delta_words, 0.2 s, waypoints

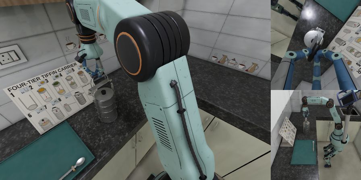R -185 322 483, 0 100 -1, -74 1 67, 10, tips 0 -21 147, 10 6 144, -3 6 145. Base. Camera 656, 0 67 75, 100 0 0

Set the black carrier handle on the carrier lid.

R right 3 down 1 away 3 tipaway 1 close 10t500512495i493495496m509490492 B500500500
